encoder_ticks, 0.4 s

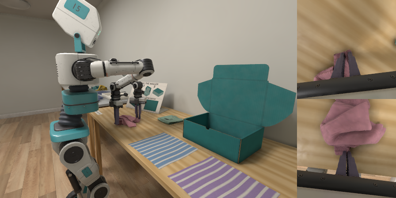R joints 94 14 -118 126 -103 66 112, 264 -45 23, -1 0 -100, 3 -100 0, 3. L joints 100 -1 -128 79 -69 56 112, 458 -9 16, 0 0 -100, 67 -74 0, 13. Torso joints 372. Base. Camera -98 -1043 405, 52 83 -20, 84 -54 0
3120,2213,703,3479,878,2797,3317,3,3188,2040,590,2952,1259,2680,3326,13,372,0,0,2048

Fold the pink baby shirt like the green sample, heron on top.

3120,2213,703,3479,880,2797,3315,0,3186,2034,587,2949,1254,2678,3331,5,372,0,0,2048
